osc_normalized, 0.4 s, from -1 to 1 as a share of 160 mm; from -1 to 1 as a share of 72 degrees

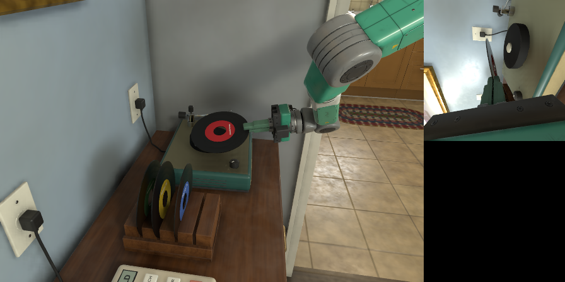R 471 -139 151, 98 12 -16, -12 -30 -95, 1. Base. Camera 455 679 565, 13 -86 -49, -99 -15 1

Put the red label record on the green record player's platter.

[0.184, -0.214, -0.244, 0.186, -0.107, -0.156, 1.00, 0.000, 0.000, 0.000]
